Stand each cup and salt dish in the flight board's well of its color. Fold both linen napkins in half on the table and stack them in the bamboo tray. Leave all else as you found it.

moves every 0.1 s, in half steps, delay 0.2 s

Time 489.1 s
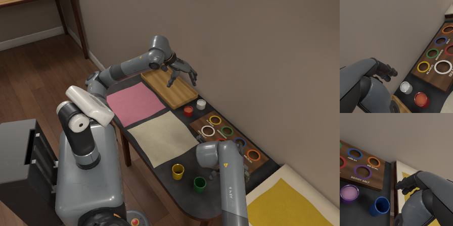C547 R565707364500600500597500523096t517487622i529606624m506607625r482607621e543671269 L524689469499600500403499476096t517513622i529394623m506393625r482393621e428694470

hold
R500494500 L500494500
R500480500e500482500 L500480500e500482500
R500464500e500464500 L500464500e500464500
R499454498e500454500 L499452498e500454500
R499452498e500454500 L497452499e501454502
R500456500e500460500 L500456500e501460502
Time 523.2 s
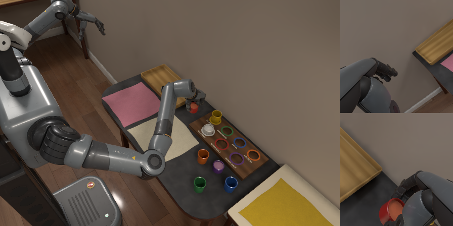C547 R543719462501600500570499571041t517517623i526574625m506575625r487541558e494690363 L409674541500600499419499442096t517513622i529394623m506393625r482393621e320679505

R565500412500516500500
R567500411499516498500
R565502412500518500500
R566508414500518500500
R564514416500516500500
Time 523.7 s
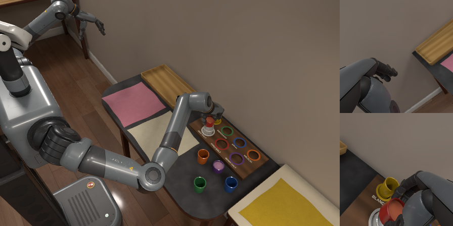C547 R560718438500600500581500559041t517517623i526574625m506575625r487542557e495687349 L409674541500600499419499442096t517513622i529394623m506393625r482393621e320679505

R551528432500514500500
R536536452499510498500
R517526477
R506508492498502501500
hold
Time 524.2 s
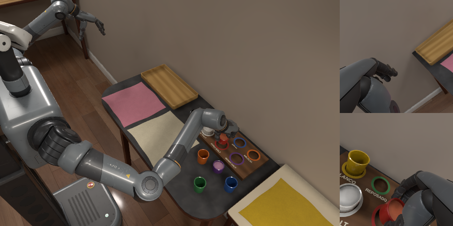C547 R574724420500600500587500549041t517517623i526574625m506575625r487542557e493687341 L409674540500600499419499442096t517513622i529394623m506393625r482393621e320679505

R499498503500500500500
R499502503
R496510501
R494520500
R496524499
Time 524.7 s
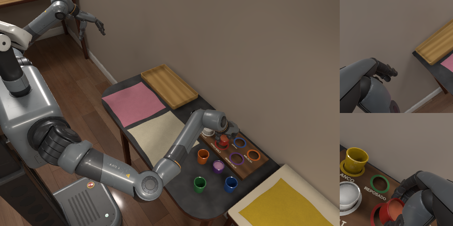C547 R574725420500600500588500548041t517517623i526574625m506575625r487542557e493688341 L409674541500600499419499442096t517513622i529394623m506393625r482393621e320679505

R500522500
R500516500
R500512500t502512498i500494499m500493498r500501499
R500508500t501504500i500498500m500498500r500500499
R500506500t500499500i500501500m500501500r500499500
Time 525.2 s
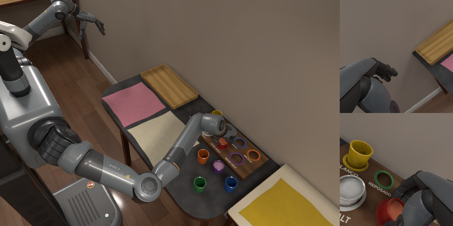C547 R573731420500600500587500548041t517517623i526574625m506575625r487542557e492690341 L409674541499600499419499442096t517513622i529394623m506393625r482393621e320679505

Ri500501500r500499501
Rt500499500i500502500m500502500
Rt500498500i500503500m500503500
Rt500495500i501507500m500506500r500500501
Rt500492500i501510500m500509500r500499505
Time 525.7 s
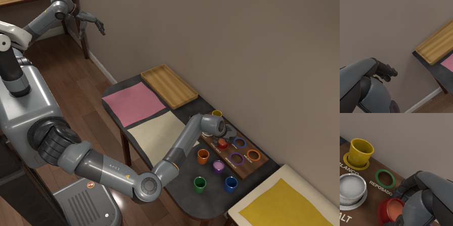C547 R573732420500600500587500548045t517514623i526576625m506577625r487542557e492690341 L409674541500600499419499442096t517513622i529394623m506393625r482393621e320679505

Rt500494500r500498506
Rt500497500r500499506
R500492500r500500504
R500462500r500500503
R497428497e511468490
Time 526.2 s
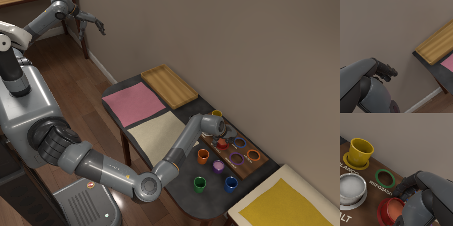C547 R573732420500600500587500548062t517507624i527586625m506586625r487540564e492690341 L409674541500600499419499442096t517513622i529394623m506393625r482393621e320679505

R482408485500502500500
R464410470
R443436452500502500500
R428466438
R421500430501504502500
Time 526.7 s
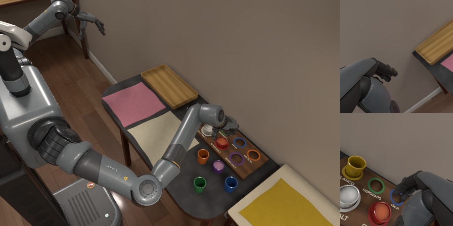C547 R568712416500600500588500547062t517507623i527586625m506586625r487540566e493684336 L409674541499600499419499442096t517513622i529394623m506393625r482393621e320679505

R422522434
R441546453
R466558474
R485542488499502503500
hold
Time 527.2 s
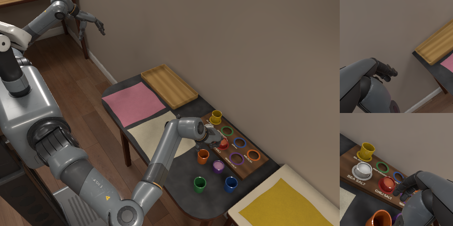C547 R550716401500600501589499545062t517507623i527586625m506586625r487540566e481681314 L409674540500600499419499442096t517513622i529394623m506393625r482393621e320679505

R500502500500500500500
hold
hold
R500518500
R500536500e496508499
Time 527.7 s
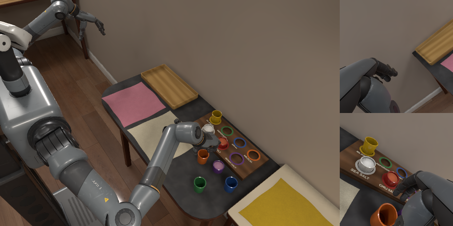C547 R549720400500600500589500545062t517507623i527586625m506586625r487540566e479682312 L409674541500600499419499442096t517513622i529394623m506393625r482393621e320679505

R498542501
R500538500t500503500i500498500m500497500
R500532500t500506500i500496500m500495500
R500522500m500495500
Rt500505500i500496500m500495500
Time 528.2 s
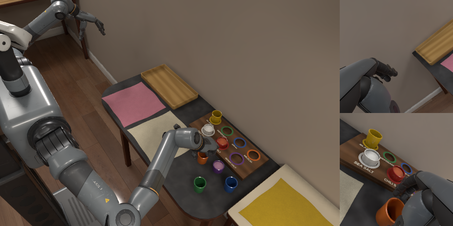C547 R549728400500600500589500545062t517508624i527586625m506585625r487540566e478685312 L409674540500600499419499442096t517513622i529394623m506393625r482393621e320679505

R500504500t500504500i500496500m500495500
Rt500504500i500495500m500495500
Rt500504500i500495500m500495500
Rt500504500i499494500m500495500
Rt500504500i499494500m500500499
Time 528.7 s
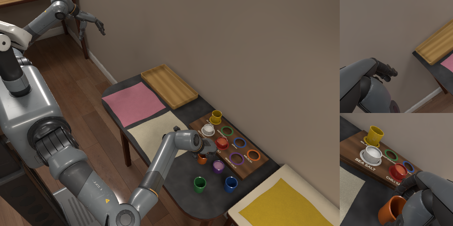C547 R549731400500600500589500545045t517516624i526578625m506577625r487540566e478686312 L409674541500600499419499442096t517513622i529394623m506393625r482393621e320679505

Rt500499500i499494500m500501500
Rt500502500i500498500m500497500
Rt500509499i500496499m500494499r500500499
Rt501516497i500494498m500492498r500500497
R500494500t501512498i500495498m500495498
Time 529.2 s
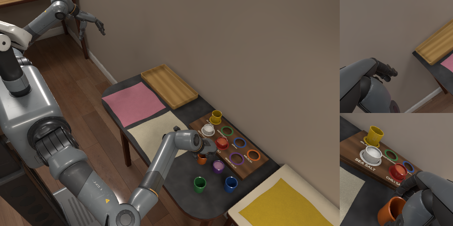C547 R549731400500600500589500545041t517516624i526573625m506575625r487540566e478686312 L409674541500600499419499442096t517513622i529394623m506393625r482393621e320679505

R506472500500502500500i500495499r500500497
R517446500500504500500r500500497
R542440505500508500500r500500497
R568448508500514500500m500494499r500500497
R587468512500518500500t501512498i500494499r500500497
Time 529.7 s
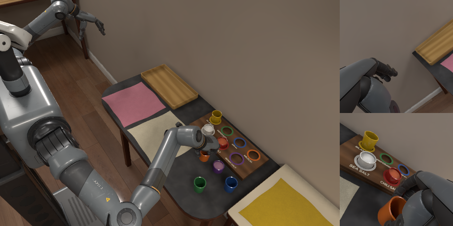C547 R551725400500600500590500544039t517518623i526573624m506574624r487540562e479684313 L409674540500600499419499442096t517513622i529394623m506393625r482393621e320679505

R595488512500518500500t501514498i499493499m500493499
R597498511500516500500t501515498i499492499m500492498r500501498
R597500511499516498500
R598500513499518498500r500501499
R598502513499518498500r500502499
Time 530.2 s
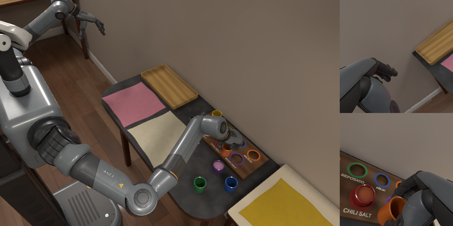C547 R576718403499600500596501529039t517518624i526573625m506574625r487541558e490684329 L409674541500600500419499442096t517513622i529394623m506393625r482393621e320679505

R598504513499518498500
R595506512499516498500
R577512509499512498500
R558518508499510498500
R537514504499506496500
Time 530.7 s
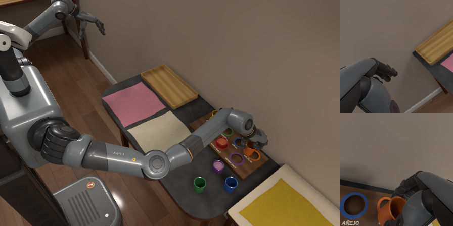C547 R599718406498600500599502515039t517518624i526573625m506574625r486543556e498680356 L409674540500600500419499442096t517513622i529394623m506393625r482393621e320679505

hold
R506500498
hold
hold
hold
